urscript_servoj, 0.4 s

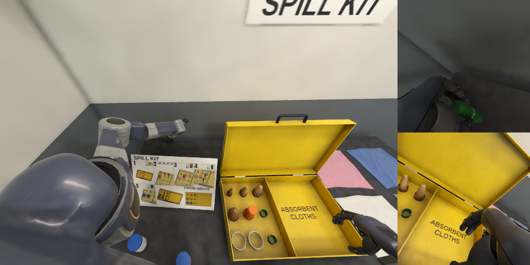R joints 94 28 -63 112 51 -91 -31, 394 -353 251, 0 0 -100, 94 34 0, 56, tips 15 11 124, 24 82 125, 6 82 125, -10 40 66, -21 39 60. L joints 50 73 -115 57 48 -70 114, 530 489 116, 0 1 -100, -9 -100 -1, 19, tips 15 -29 124, 24 -64 125, 6 -63 126, -10 -41 57, -22 -41 52. Torso joints 753. Base. Head 28 45. Camera 106 39 796, 62 33 -71, 47 -88 0
servoj([1.6390, 0.4954, -1.0922, 1.9525, 0.8977, -1.5886, -0.5370]) # right
rq_move(106) # right
set_thumb([0.015, 0.011, 0.124]) # right
set_index([0.024, 0.082, 0.125]) # right
set_middle([0.006, 0.082, 0.125]) # right
set_ring([-0.010, 0.040, 0.066]) # right
set_little([-0.021, 0.039, 0.060]) # right
servoj([0.8812, 1.2694, -2.0032, 0.9967, 0.8326, -1.2204, 1.9817]) # left
rq_move(205) # left
set_thumb([0.015, -0.029, 0.124]) # left
set_index([0.024, -0.064, 0.125]) # left
set_middle([0.006, -0.063, 0.126]) # left
set_ring([-0.010, -0.041, 0.057]) # left
set_little([-0.022, -0.041, 0.052]) # left
set_torso([0.753])
set_base([0.000, 0.000, 0.0000])
set_head([0.4898, 0.7853])

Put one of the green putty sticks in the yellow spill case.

servoj([1.6378, 0.4967, -1.0915, 1.9527, 0.8981, -1.5887, -0.5355]) # right
rq_move(105) # right
servoj([0.9673, 1.4756, -1.9084, 1.2264, 0.9445, -1.4010, 1.9262]) # left
rq_move(246) # left
set_thumb([0.016, -0.043, 0.120]) # left
set_index([0.023, -0.057, 0.123]) # left
set_middle([0.006, -0.055, 0.123]) # left
set_ring([-0.010, -0.043, 0.056]) # left
set_little([-0.022, -0.042, 0.051]) # left
